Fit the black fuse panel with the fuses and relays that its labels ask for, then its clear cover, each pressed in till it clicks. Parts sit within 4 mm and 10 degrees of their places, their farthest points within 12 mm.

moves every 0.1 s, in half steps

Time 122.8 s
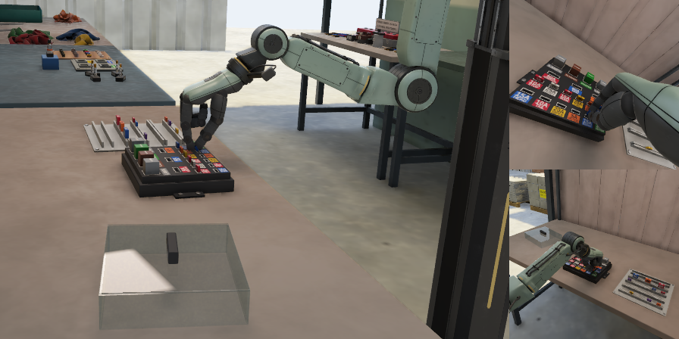C517 R475589589490599495402489483000t519554646i523571651m508553578r486551569e591558617

hold
hold
R506518503t502512495i502483494
R504512502t500500499i501500500m500499501r500500501
R502508500t500499500i500501500
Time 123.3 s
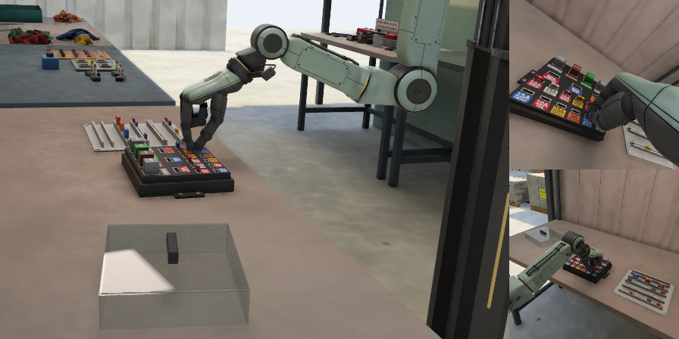C517 R475589589491599495402490483000t519553646i523572651m508553577r486551568e591558617

R502502500
Rt500499500i500500499
R500502500500500500500t500499500
R502496500499500506500t500496500i500502500
R504490500499502512500t500496500i499503500
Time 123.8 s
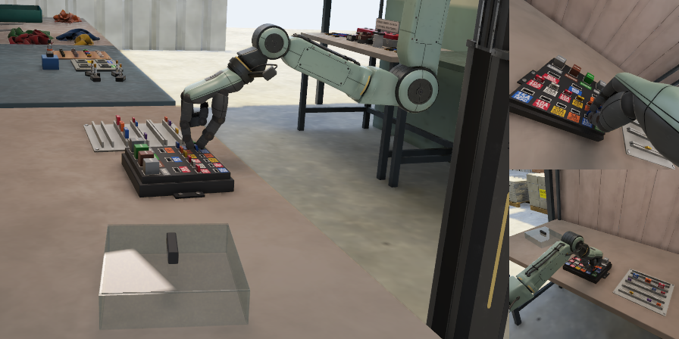C517 R476588589488599495402487483000t519550646i523574651m508553578r486552569e592558617

R502492498t500496500i499502500
R500496498t500494501i499499500m500500505r500498504
Rt500494502i499497500m500500504r500499506
Rt500494502m500500509r500499506
Ri500497499m500500508r500498508
